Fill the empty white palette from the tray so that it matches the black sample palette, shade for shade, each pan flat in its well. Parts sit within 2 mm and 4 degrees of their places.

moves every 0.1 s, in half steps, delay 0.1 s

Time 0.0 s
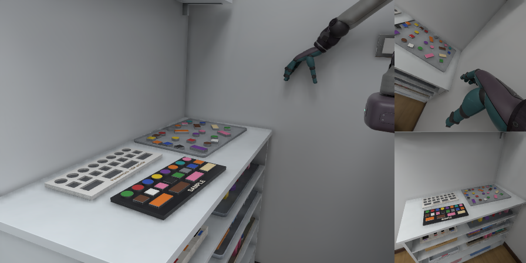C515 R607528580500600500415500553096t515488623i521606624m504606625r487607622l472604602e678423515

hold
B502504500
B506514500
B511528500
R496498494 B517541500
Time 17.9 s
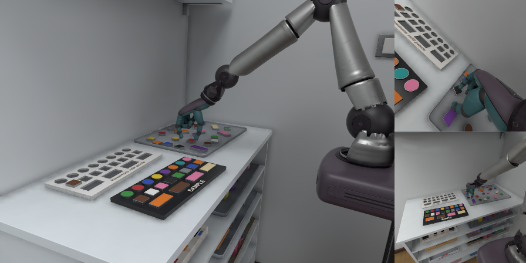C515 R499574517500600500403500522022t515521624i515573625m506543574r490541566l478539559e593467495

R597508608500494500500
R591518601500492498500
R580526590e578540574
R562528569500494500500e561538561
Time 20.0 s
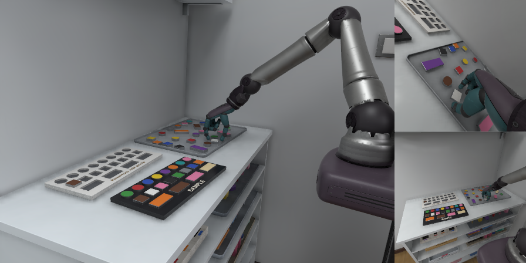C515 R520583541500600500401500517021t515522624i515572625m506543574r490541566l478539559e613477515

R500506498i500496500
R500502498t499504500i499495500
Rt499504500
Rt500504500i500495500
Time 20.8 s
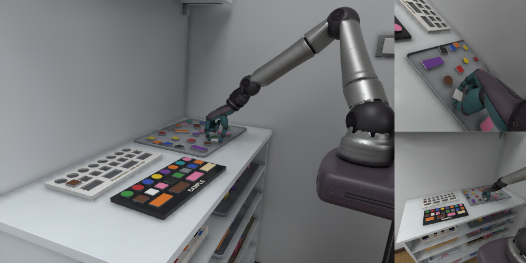C515 R520582541500600500401500517012t515527624i516566625m506543573r490541564l479539558e613476514

R467452461500502500500m500500497r500500497l501500497
R442464434500504500500m500500497r500500497
R425472416500506500500m500500497l501501498
R414480403500506500500m500500497r500500497l500500498
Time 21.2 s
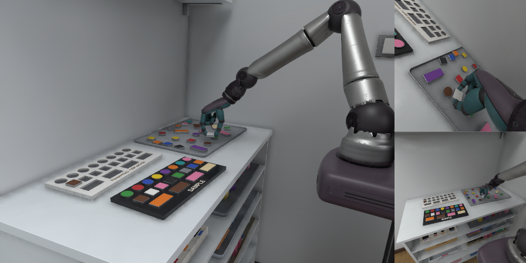C515 R512576532500600500402500519012t515528624i516566625m506543569r490540561l479539555e606471506

R409486399500508500500
R409492399500508500500m500500497r500501497l500500498
R409496399
R410496401502506500500m500500497r500501498
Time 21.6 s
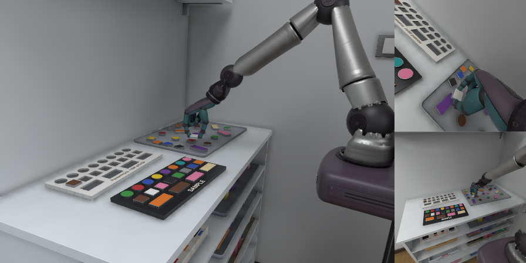C515 R496574515500600500403500523012t515528624i516566625m506543565r490541558l479539553e590467494

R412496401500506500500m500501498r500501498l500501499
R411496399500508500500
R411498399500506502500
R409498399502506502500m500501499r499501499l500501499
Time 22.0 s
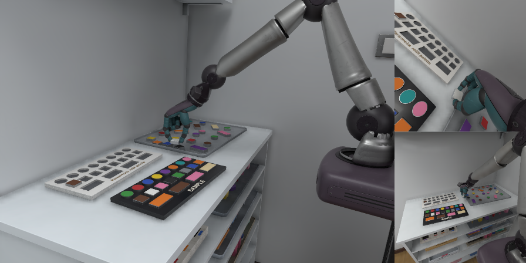C515 R481574499501600499404501527012t515528624i516566625m506544563r490542556l479540552e576468480

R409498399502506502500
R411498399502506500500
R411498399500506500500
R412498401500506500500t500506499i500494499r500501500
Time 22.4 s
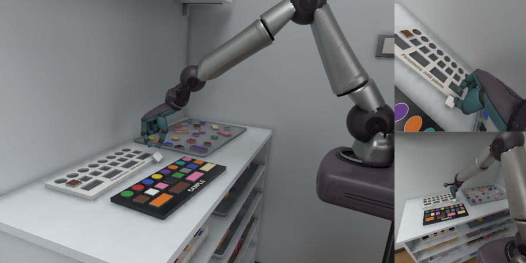C515 R465574482501600500405501530000t516536622i517557623m506545562r490543556l478541551e565472466

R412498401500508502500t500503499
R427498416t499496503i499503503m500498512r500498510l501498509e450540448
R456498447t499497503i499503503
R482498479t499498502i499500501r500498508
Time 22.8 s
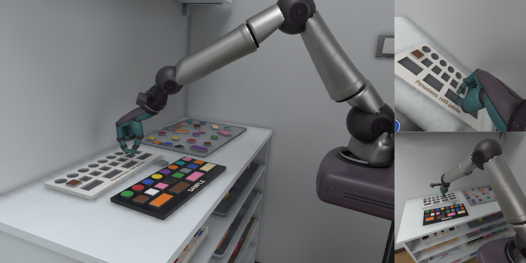C515 R452574467500600500406500533001t515535624i516558626m507543572r490541563l479539558e556478457

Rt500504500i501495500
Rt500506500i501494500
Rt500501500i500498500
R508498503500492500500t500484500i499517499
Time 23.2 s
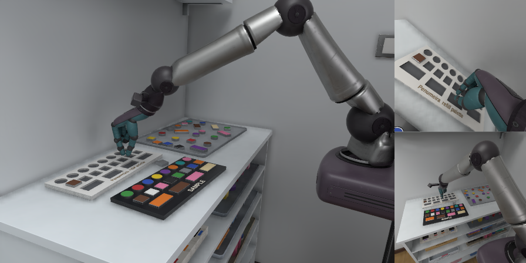C515 R451574467500600500406500534000t515539624i516553626m507543574r490540566l479539560e556479456

R515498509500482500500t500482500i499520500
R525498516500468500500i499516500
R534496519500460500500
R538498523500454500500t500498500
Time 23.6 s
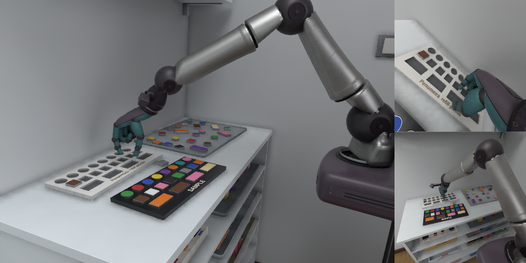C515 R454574468500600500402500519021t515522624i515572626m507543574r490540566l479539560e558477465

R540496523500452500500
R540496523498450502500
R542496523498450500500
R542498523498452500500
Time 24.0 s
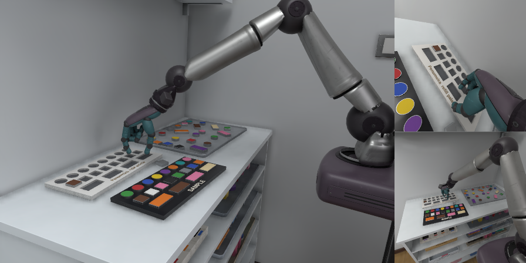C515 R461574472500600500400500491022t515521625i515573626m507543574r490540566l479539560e564477482

R540498523498452500500
R540498523498452500500
R540498525498450500500
R542500525500450500500
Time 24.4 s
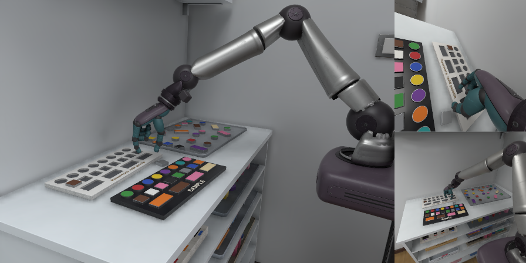C515 R467574476500600500407500463022t515521625i515573626m507543574r490540566l479539560e570481499

R542506525500450500500
R538514521500452500500
R534524519498452500500
R527528516498458500500
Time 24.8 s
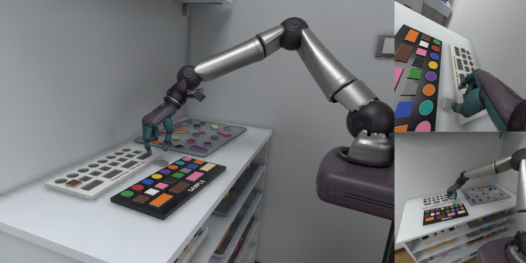C515 R474576479500600501421500438022t515521625i515573626m507543574r490540566l479539560e574489512

R521526512498466500500
R515518507500478500500
R508508503500490500500
hold
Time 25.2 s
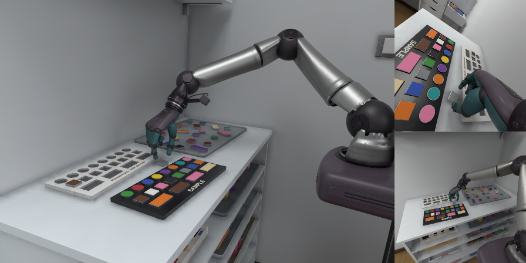C515 R476580481500600500432500427022t515521625i515573626m507543574r490540566l479539560e574495517

hold
hold
R471484518
R443470537
R428462548
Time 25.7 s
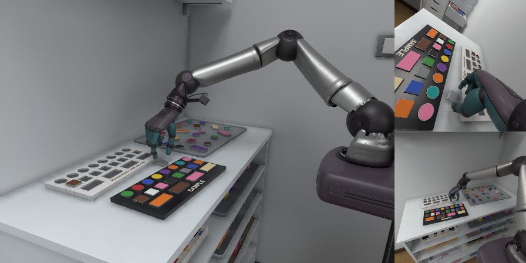C515 R472578484500600500432500427022t515521625i515573626m507543574r490540566l479539560e572497517

R435468543
R460478529
R481488514
hold
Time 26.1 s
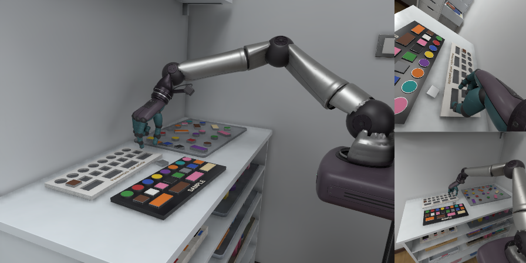C515 R464574489500600500432500427022t515521625i515573626m507543574r490540566l479539560e566501515

hold
hold
R533510481
R559522463
R578534451e548472518
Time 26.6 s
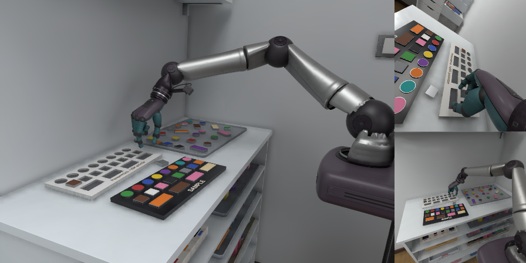C515 R466575488500600500432500427022t515521625i515573626m507543574r490540566l479539560e568499516

R573538456
R550540470
R525536484
R508530495
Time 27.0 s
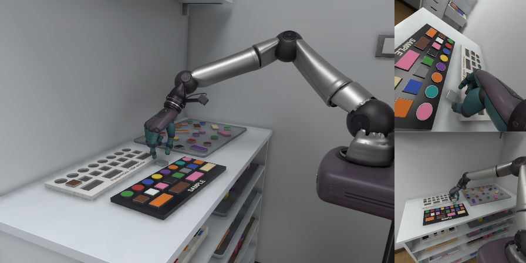C515 R476581481500600500432500427022t515521625i515573626m507543574r490540566l479539560e573497518

R502522500t500506500i500493500
R502512500
R502506500t500506500i500493500
Rt500505500i500493500
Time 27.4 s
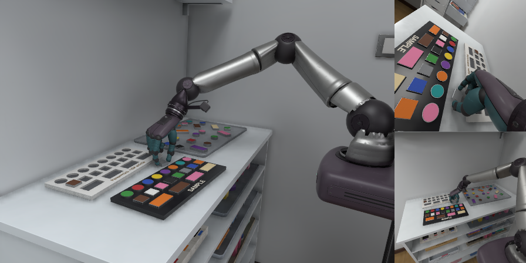C515 R477585481500600500432500427014t515526625i515567626m507543574r490540566l479539560e573498519

Rt500502499i500496499
Rt500507498i501492497m500500498r500500499l500500499
Rt501511497i502488496m500500497r500500497l500500497
Rt501512497m500500497l501500497
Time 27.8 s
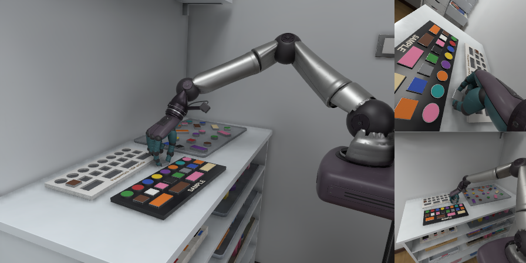C515 R477585481500600500432500427013t515526624i515565625m507543573r490540565l479539559e573498519

Rt501512497m500500497r500500497
Rm500500497r500500497l501501498
Rm500500497l500500498
R502482500m500500497r500500497l500500498
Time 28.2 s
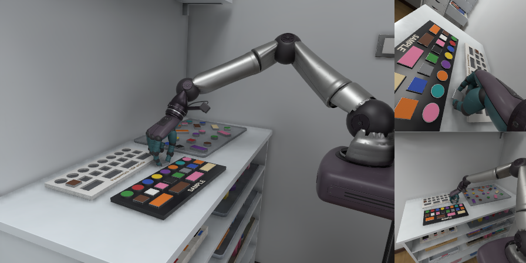C515 R477585481500600500432500427012t515527624i515565625m507543569r490540561l479540556e573498519

R502448500m500500497r500501497l500500498
R496432494500506500500
R485438485500516500500m500500497r500501498l500501498
R470462472500528500500
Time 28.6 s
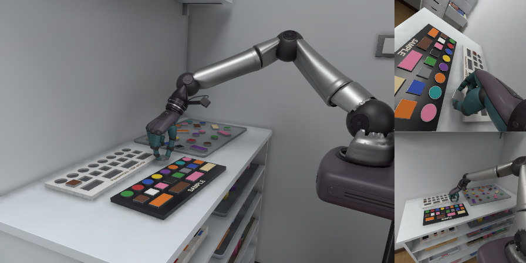C515 R476578481500600500431500428012t515527624i515565625m507544566r490541558l479540553e574493516

R455480462500536500500
R444488454500542500500m500501498r500501499l500501499
R440492449500544500500
R439494447500546502500
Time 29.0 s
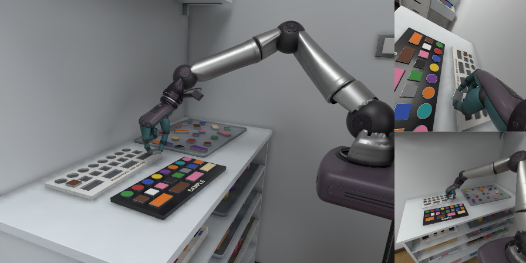C515 R468574474500600500417500444013t515527624i515565625m507544563r490542557l478541552e568488506

R439496447500546502500r499501499l500501499
R440496449502546502500
R438498449502546500500
R438496449502546502500
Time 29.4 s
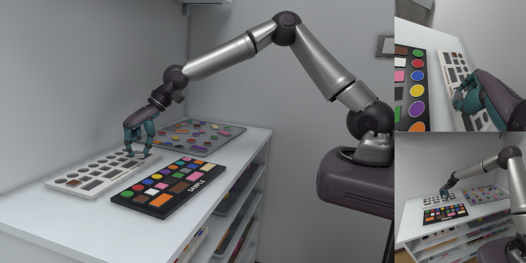C515 R458574466501600500405500468013t515527624i515565625m507545563r490543556l478542551e560483489

R438496449500546502500
R440496449500546502500
R440498451500544502500
R440500449502544500500
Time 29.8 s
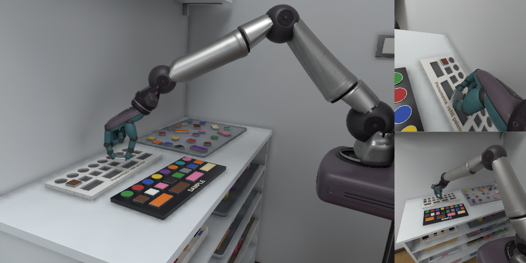C515 R446574457500600499400500494013t515527624i515565625m507545563r489543556l478542551e552484469

R440504449502546500500
R442510451502546500500
R446520454502546502500
R457524463502542502500
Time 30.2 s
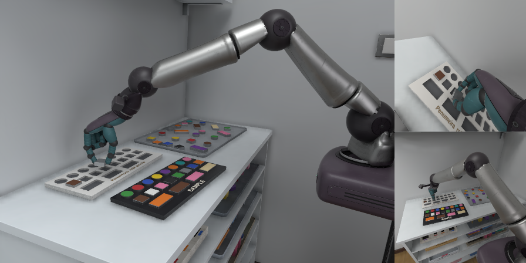C515 R436575448501600500402501521013t515527624i515565625m507545563r489543556l478542551e545492452

R468522473500534502500
R480514482500522502500
hold
hold
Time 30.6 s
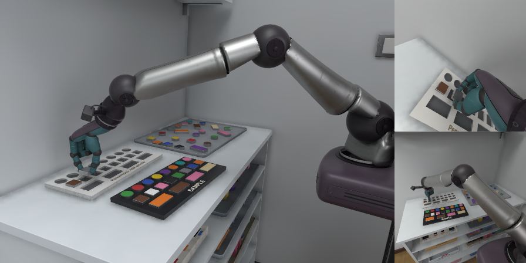C515 R430579444500600500408500539013t515527624i515565625m507545563r489543556l478542551e541499444

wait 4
R504498502
hold
hold
hold
R512492479500494500500
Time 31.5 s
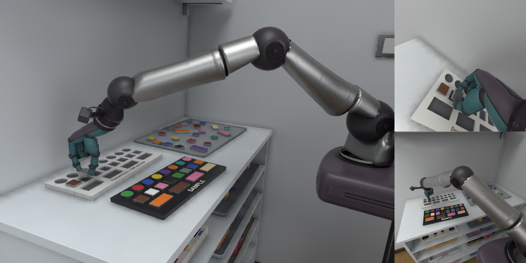C515 R430579444500600500408500539013t515527624i515565625m507545563r489543556l478542551e541499444

R522486454500484500500
R537482419500474500500
R548484396500470500500
R552488381500468500500
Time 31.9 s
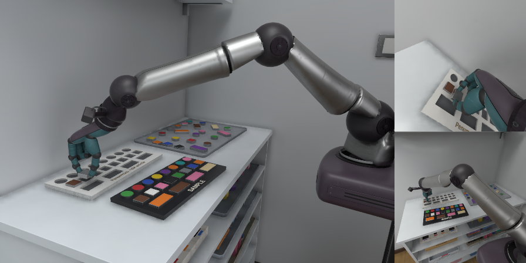C515 R434577435500600500405500530013t515527624i515565625m507545563r489543556l478542551e544494442

R556492375500466500500
R556498377500466500500e524478478
R556504379500466500500e518484478
R551512387500466500500e512492481
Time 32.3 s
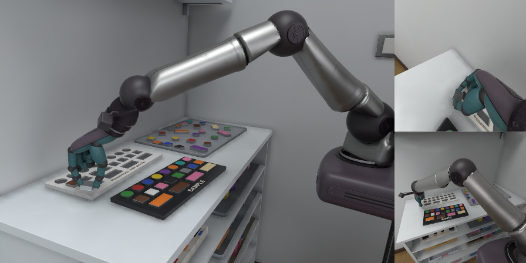C515 R442577414500600500401500511013t515527624i515565625m507545563r489543556l478542551e549489437

R546518398500466500500
R536520423500472500500
R526518446498478500500
R516520471
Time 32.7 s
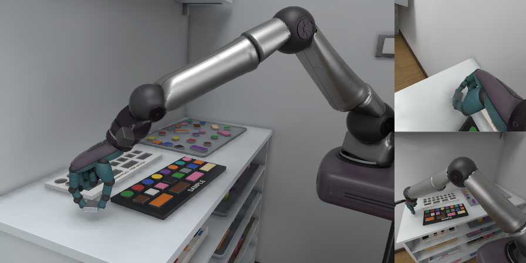C515 R449580398500600501400500493013t515527624i515565625m507545563r489543556l478542551e550489434

R509524487
R504524498500498500500
R502518500
R502510502
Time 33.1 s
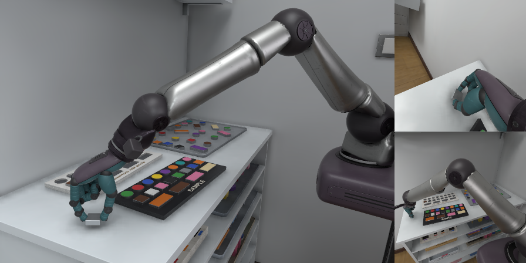C515 R451584395500600500401500489013t515527624i515565625m507545563r489543556l478542551e549490434

R502504502t501509498i501491498
Rt500503499i500497499
Rt500499500i500501500
Rt500497500i500503500
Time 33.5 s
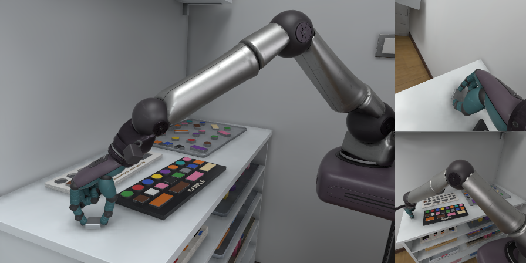C515 R450585395500600500401500488014t515526624i515565625m507545563r489543556l478542551e549491433

Rt500495500i500505500
Rt500493500i500508500m500499505r500500503l501498503
Rt500496500i500506500m500498507r500499504l501497504
Ri500503500m499499509r500498507l500499503
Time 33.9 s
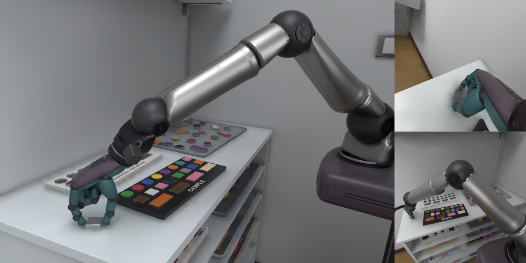C515 R450585395500600500401500488023t515520624i515572626m507544565r490542558l478541553e549491433

R502498500502500500500r500499504l501498503
R502494498514500501500m500501504r500501503l501498503
R504492496528500504500r500500502
R503490492541500505500r500500502l500500502
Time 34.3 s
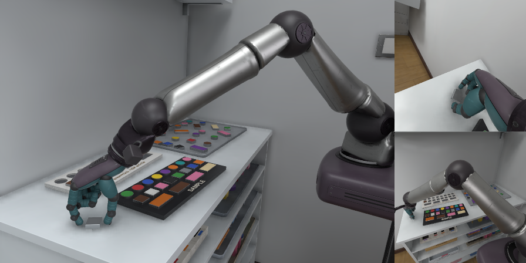C515 R450585396500600504401500488024t515520624i515574626m506543573r490541563l479538557e550491430

R503492492547500506500m500500501
R503494492549500506500r500500502
R503496492549500508500l501501501
R505500492549500508500r500499501
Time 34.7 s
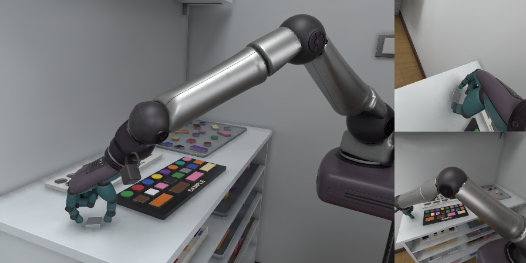C515 R450584395497595530401500488024t515520624i515574626m507543574r490541565l478539558e552496418

R503504492549500506500
R503506492549500506500l500500501
R503508494547500506500
R503506494541500505500
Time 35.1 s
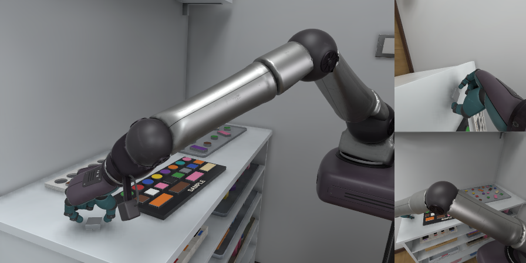C515 R450584395494583555401500488024t515520624i515574626m507543574r490540566l479539559e554505408

R504504496533500505500
R504502498520500502500
hold
hold
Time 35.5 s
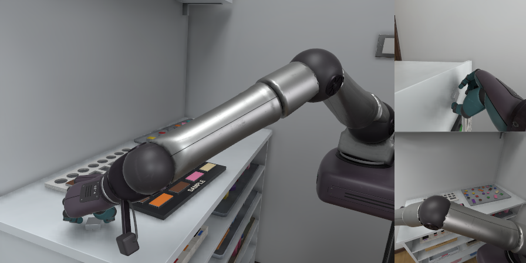C515 R451585394492572569401500488024t515520624i515574626m507543574r490540566l479539560e554511403

hold
R502498502
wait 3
R502498502
hold
hold
R502502502t500505500i500494500
R502506502
